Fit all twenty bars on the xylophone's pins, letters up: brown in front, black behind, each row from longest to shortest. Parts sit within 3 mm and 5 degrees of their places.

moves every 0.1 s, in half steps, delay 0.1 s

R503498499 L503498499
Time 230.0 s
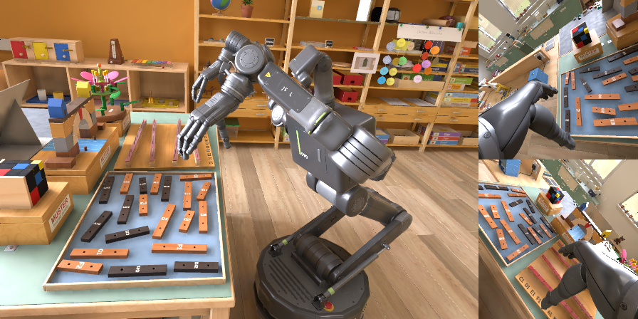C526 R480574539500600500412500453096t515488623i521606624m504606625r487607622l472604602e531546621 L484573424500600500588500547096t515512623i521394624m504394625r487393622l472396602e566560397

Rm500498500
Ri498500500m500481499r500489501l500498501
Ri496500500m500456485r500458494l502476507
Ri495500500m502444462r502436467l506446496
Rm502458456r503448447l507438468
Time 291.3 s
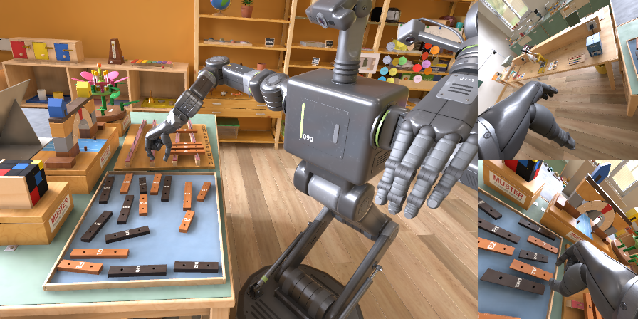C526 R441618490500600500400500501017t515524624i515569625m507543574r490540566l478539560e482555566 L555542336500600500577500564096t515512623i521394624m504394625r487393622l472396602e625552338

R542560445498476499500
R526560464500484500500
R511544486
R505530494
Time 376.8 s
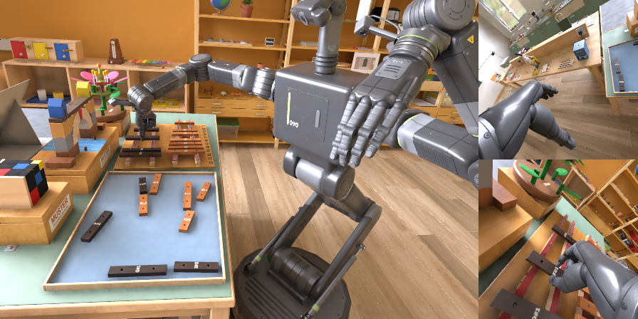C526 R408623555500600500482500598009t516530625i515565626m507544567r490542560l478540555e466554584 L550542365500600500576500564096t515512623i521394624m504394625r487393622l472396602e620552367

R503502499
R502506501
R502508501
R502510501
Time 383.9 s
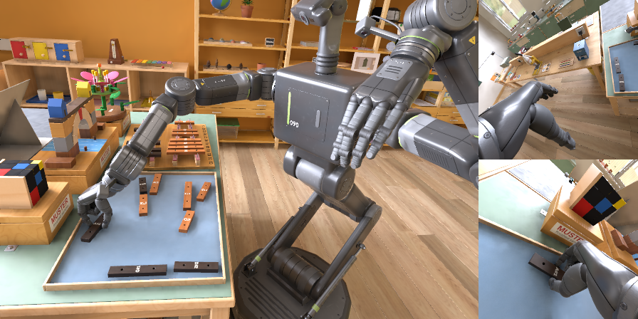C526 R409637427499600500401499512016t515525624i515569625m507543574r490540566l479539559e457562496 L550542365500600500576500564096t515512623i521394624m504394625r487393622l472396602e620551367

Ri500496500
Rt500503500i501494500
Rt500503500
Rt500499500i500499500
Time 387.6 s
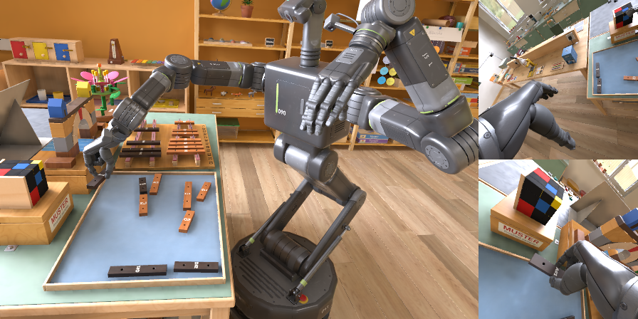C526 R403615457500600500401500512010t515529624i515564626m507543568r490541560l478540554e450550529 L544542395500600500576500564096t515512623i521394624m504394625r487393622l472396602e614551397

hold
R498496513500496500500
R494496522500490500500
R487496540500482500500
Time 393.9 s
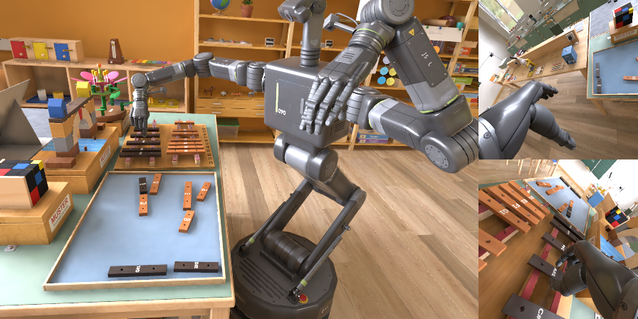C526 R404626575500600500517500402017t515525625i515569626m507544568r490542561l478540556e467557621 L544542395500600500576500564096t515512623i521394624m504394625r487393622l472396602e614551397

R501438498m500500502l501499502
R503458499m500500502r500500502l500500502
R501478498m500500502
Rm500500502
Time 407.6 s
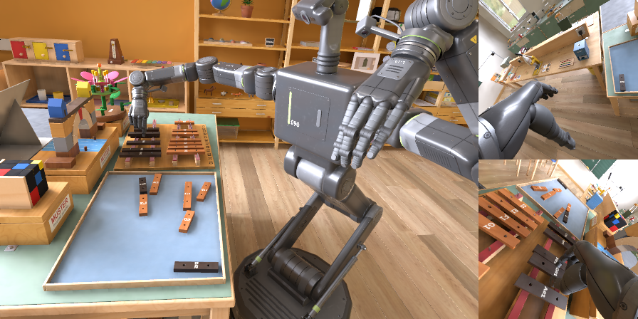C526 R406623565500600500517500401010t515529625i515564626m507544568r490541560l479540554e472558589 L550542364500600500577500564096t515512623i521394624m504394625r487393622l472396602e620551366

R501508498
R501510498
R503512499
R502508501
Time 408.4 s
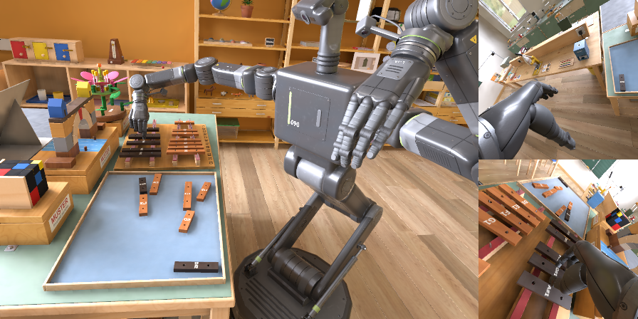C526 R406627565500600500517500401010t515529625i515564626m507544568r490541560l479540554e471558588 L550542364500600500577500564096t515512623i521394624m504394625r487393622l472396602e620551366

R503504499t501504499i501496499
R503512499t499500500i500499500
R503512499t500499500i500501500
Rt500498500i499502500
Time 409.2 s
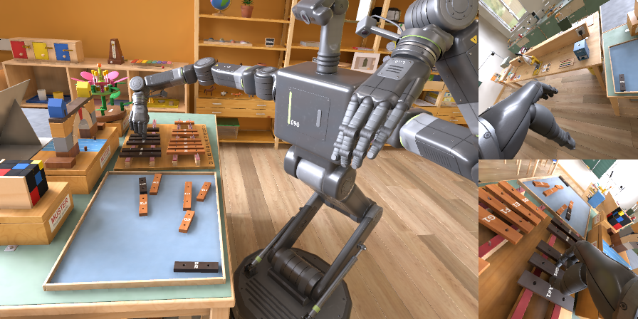C526 R406628565500600500517500401013t515527624i515566626m507544568r490541560l479540554e471559588 L550542364500600500577500564096t515512623i521394624m504394625r487393622l472396602e620551366

R508450484500494500500t500494500m500500505r500499505l500500503
R517434464500486500500t500499500i500501500m500499503r500499503
R529440434500474500500t500502500i500499500m499500502r500500502l500500502
R541460411500466500500i500498500m499500502
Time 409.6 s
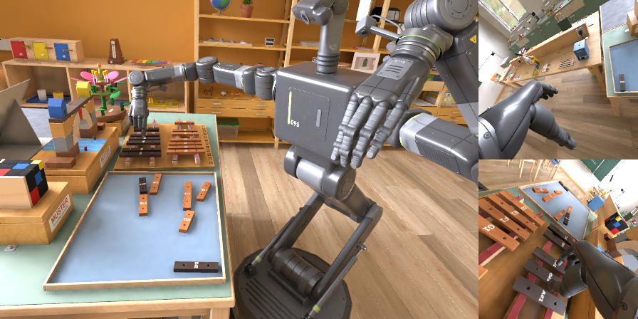C526 R408619561500600500523500403019t515522624i515571625m507543572r490540565l478540558e473557590 L550542364500600500577500564096t515512623i521394624m504394625r487393622l472396602e620551366

R549480393500460500500
R552490392500458500500r500500501l500499501
R558498393498458499500
R563498397498460499500
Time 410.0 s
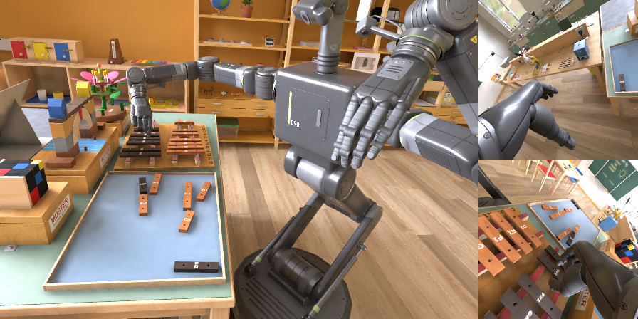C526 R418615540499600501549501413017t515524624i515570625m506543574r490540566l478540559e471557588 L550542364500600500577500564096t515512623i521394624m504394625r487393622l472396602e620551366

R570498400498460499500l501500500
R574498402500460500500
R579498405500462500500e475498473
R584498407498462499500
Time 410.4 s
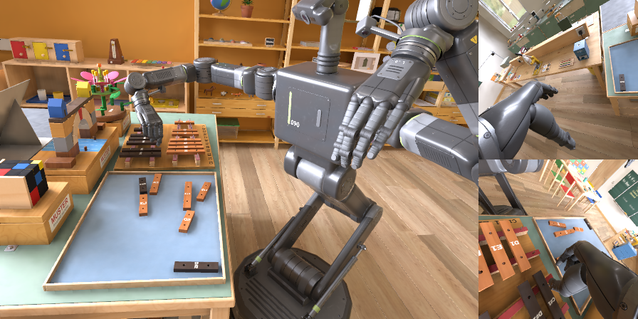C526 R431615520499600501571501430017t515524624i515570625m506543574r490540566l479539559e467557584 L550542364500600500577500564096t515512623i521394624m504394625r487393622l472396602e620551366

R586496413498464499500
R589500416499464497500
R589498421501466498500
R593498422500466500500
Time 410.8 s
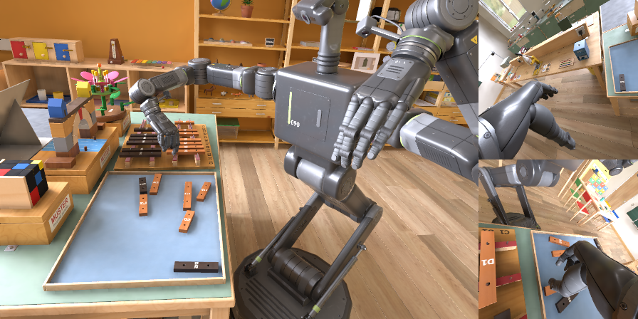C526 R449615503500600500587500450017t515524624i515570625m506543574r490540566l479539559e462558576 L550542364500600500577500564096t515512623i521394624m504394625r487393622l472396602e620551366

R594504423498468499500e468504442
R595512428498468499500e467504435
R591530431498470499500e468512429
R586548437500472500500e470520424
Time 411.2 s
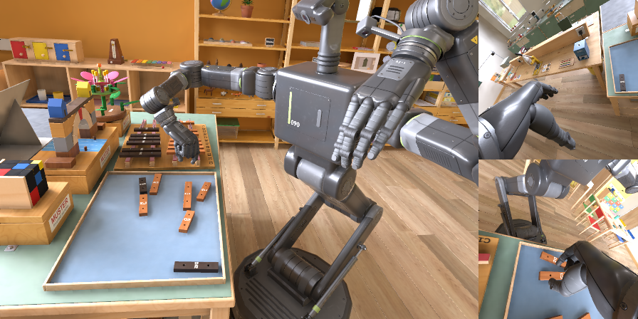C526 R467617488499600500596501471017t515524624i515570625m506543574r490540566l479539559e455560563 L550542364500600500577500564096t515512623i521394624m504394625r487393622l472396602e620551366

R562560454498480499500
R539558474498488499500
R519546489498494499500
R508532497
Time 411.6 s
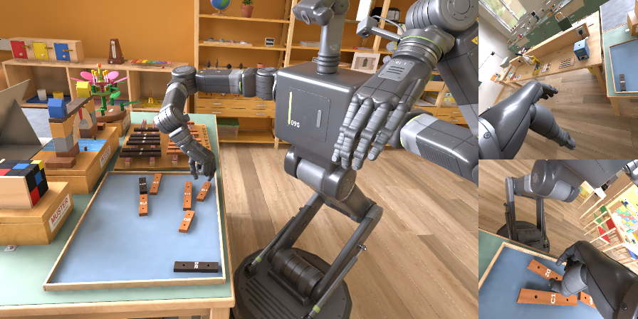C526 R479628479500600500599500483017t515524624i515570625m506543574r490540566l479539559e452565554 L550542364500600500577500564096t515512623i521394624m504394625r487393622l472396602e620551366

hold
hold
R502498501
hold
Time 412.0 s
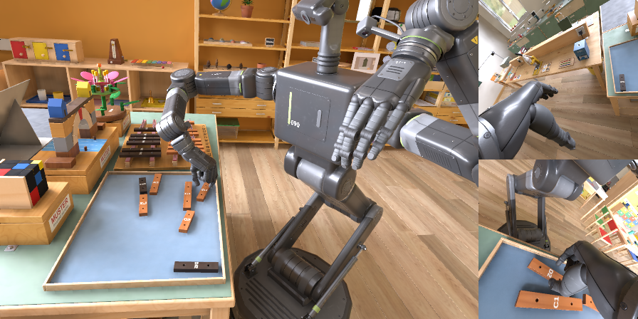C526 R479631479500600500599500484017t515524624i515570625m506543574r490540566l479539559e453565553 L550542364500600500577500564096t515512623i521394624m504394625r487393622l472396602e620551366

hold
hold
R499498502
R500500504
hold
hold
R499498502
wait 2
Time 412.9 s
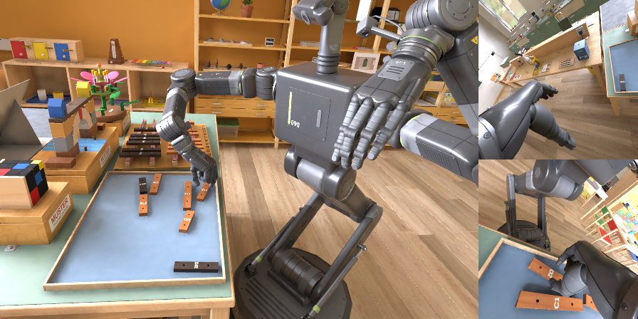C526 R479632479500600500599500484017t515524624i515570625m506543574r490540566l479539559e453566554 L550542364500600500577500564096t515512623i521394624m504394625r487393622l472396602e620551366

R501510503
R503524504
R503530504
R501522503
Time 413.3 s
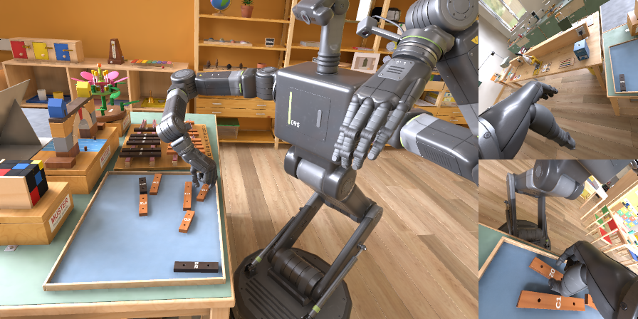C526 R479635479500600500599500484017t515524624i515570625m506543574r490540566l479539559e453567553 L550542364500600500577500564096t515512623i521394624m504394625r487393622l472396602e620551366

R500512500
hold
hold
hold
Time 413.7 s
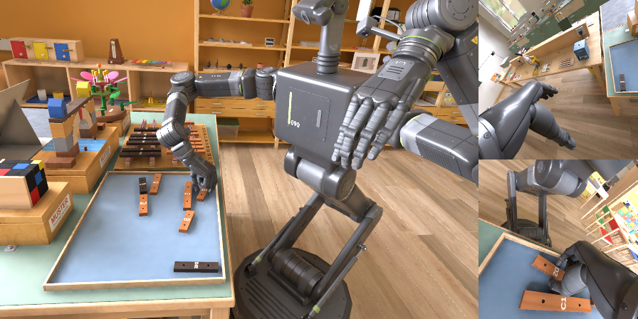C526 R479637479500600500599500484017t515524624i515570625m506543574r490540566l479539559e453568553 L550542364500600500577500564096t515512623i521394624m504394625r487393622l472396602e620551366

Rt500505500i500496500
hold
R501498503t500505500i500496500
Rt500505500i500496500
Ri500496500
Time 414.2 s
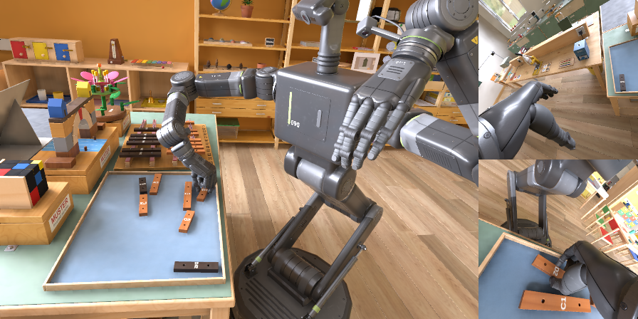C526 R479637479500600500599500484010t515529625i515566625m506543574r490540566l479539559e453568553 L550542364500600500577500564096t515512623i521394624m504394625r487393622l472396602e620551366

Rt500502499i500498499
Rt500504498i500495498m500500498r500500497l500500498
Rm500500497
R502492501t500506499i500494499r500500497l500500497
R502480501m500500497r500500497
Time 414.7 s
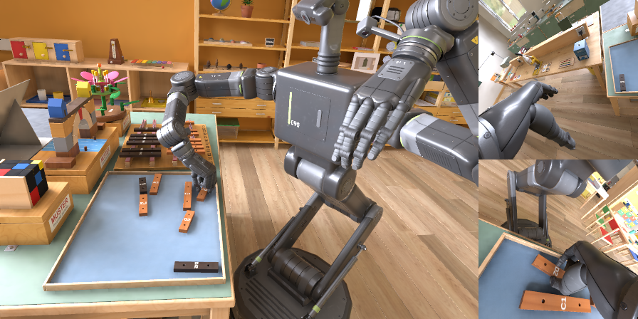C526 R479637479500600500599500484009t515529624i515565625m506543572r490540564l479540557e453568553 L550542364500600500577500564096t515512623i521394624m504394625r487393622l472396602e620551366

R498460504m500500497l500501498
R494436513500502500500i501495499r500501498l500501498
R485420531500508500500m500501498e510464540
R471414551500516500500e521458568
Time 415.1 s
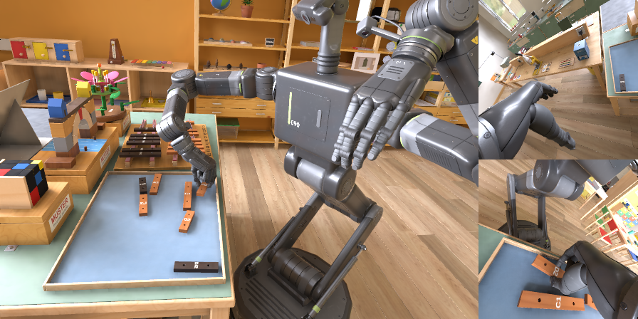C526 R478628481500600499599500483009t515530624i515565625m506543569r490540561l479540555e454563558 L550542364500600500577500564096t515512623i521394624m504394625r487393622l472396602e620551366

R460428574500522500500r499501499e535464590
R451450592500526500500e547474600
R447474601501528498500
R444488602501530498500
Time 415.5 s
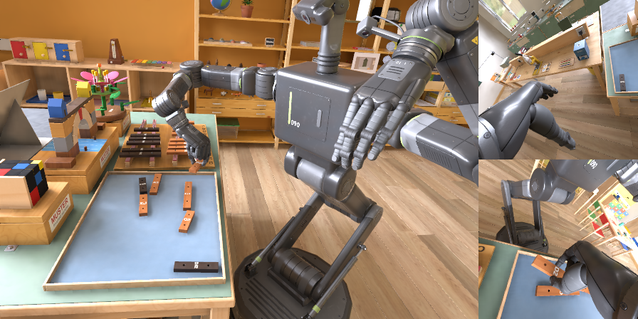C526 R470616496500600499595500468010t515530624i515565625m506544568r490541560l478541554e462558577 L550542364500600500577500564096t515512623i521394624m504394625r487393622l472396602e620551366

R445496605502530501500
R449498606502530501500
R453498608502530501500
R456498610502530501500
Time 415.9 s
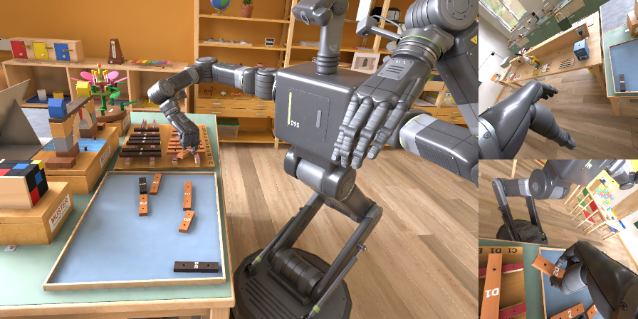C526 R459615517500600499586500448010t515530624i515565625m506544568r490541560l478541554e476556593 L550542364500600500577500564096t515512623i521394624m504394625r487393622l472396602e620551366

R459500609502532501500
R462500611500532500500
R466498612500532500500
R471496612502532501500
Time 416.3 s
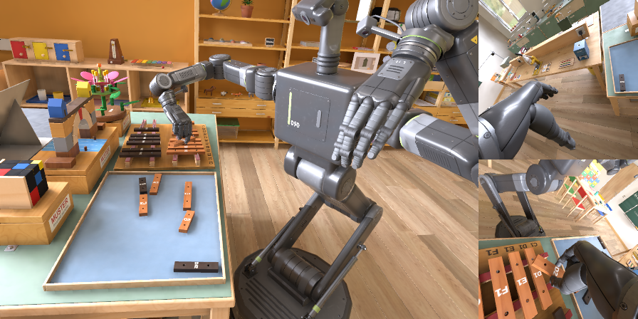C526 R451615539500600499572499431010t515530624i515565625m506544568r490541560l478541554e489554602 L550542364500600500577500564096t515512623i521394624m504394625r487393622l472396602e620551366

R474498614502532501500e555496529
R479498614502530501500e552498525
R482498616500532500500e545502522
R487498616500532500500
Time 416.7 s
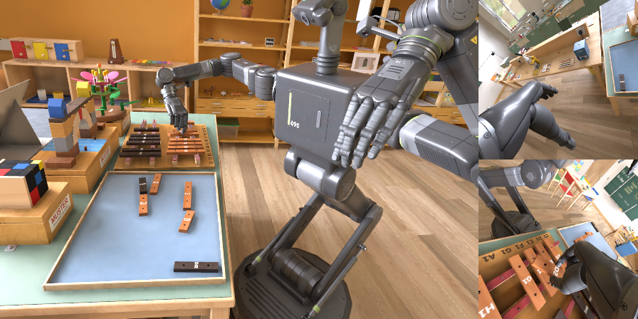C526 R446615562500600500556500417010t515530624i515565625m506544568r490541560l478541554e500553608 L550542364500600500577500564096t515512623i521394624m504394625r487393622l472396602e620551366

R491500616502532501500
R494500615503532499500
R495500617503532499500
R496506614502530501500
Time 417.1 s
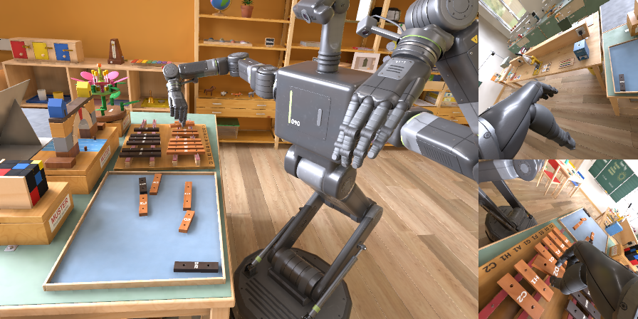C526 R444615586500600499535499406010t515530624i515565625m506544568r490541560l478541554e506553610 L550542364500600500577500564096t515512623i521394624m504394625r487393622l472396602e621551366

R498516601502526501500
R500530580502522501500
R498534550502514501500
R499530521
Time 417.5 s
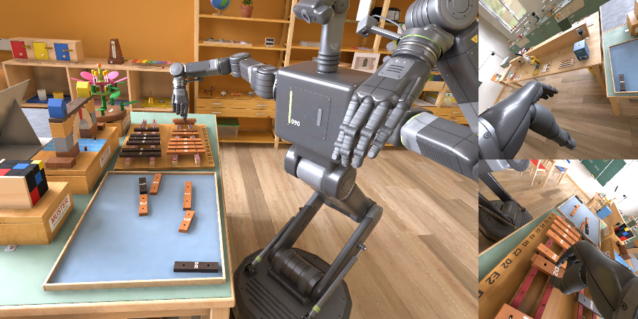C526 R444620605500600500519500402010t515530624i515565625m506544568r490541560l478541554e506554610 L550542364500600500577500564096t515512623i521394624m504394625r487393622l472396602e621551366

R498518504500502500500
R501506498
hold
R501496498502500501500
